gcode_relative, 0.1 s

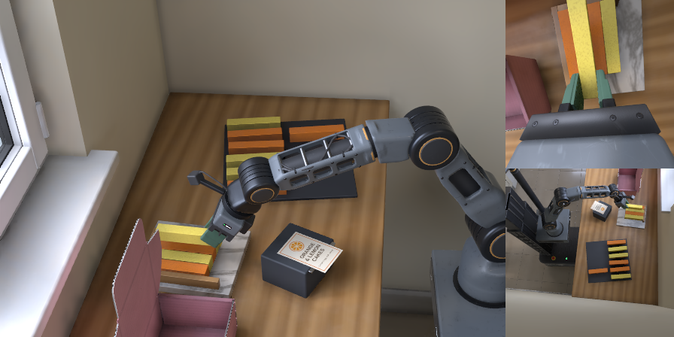R 657 101 114, 55 -8 -83, -13 -99 1, 24. Camera 388 1377 1292, 11 -78 -61, -99 -9 -6

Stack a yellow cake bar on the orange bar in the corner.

G91 G1 X6.1 Y9.1 Z-1.2 A0.0 B0.0 C0.0 S22.6
